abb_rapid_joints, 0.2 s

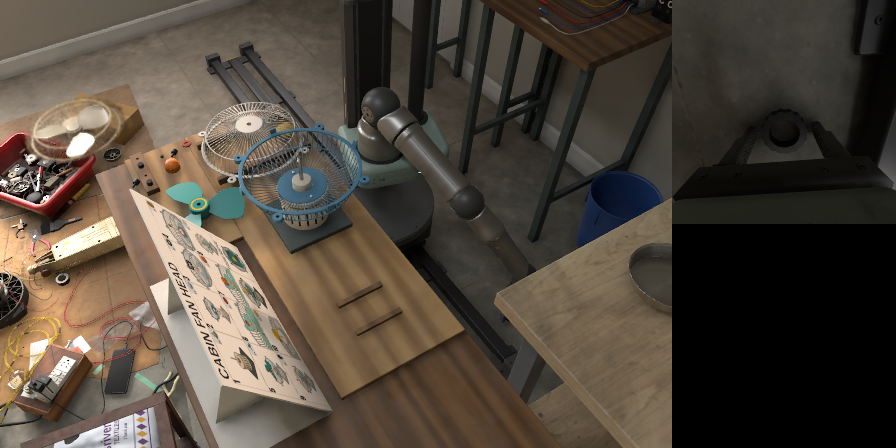R joints -27 109 30 49 -59 33 50, 446 367 14, 0 0 -100, 34 -94 0, 80. Torso joints 131. Base. Camera 1408 -410 1797, -64 12 -76, 23 97 -4
MoveAbsJ [-26.8,109.1,30.1,49.2,-58.5,33.5,49.8], vmax, fine, tool0;
g_MoveTo 80.4;
Set_torso [131.1];
Set_base [0.0,0.0,0.0];

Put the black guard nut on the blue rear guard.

g_MoveTo 40.4;
Set_base [0.1,0.1,0.0];
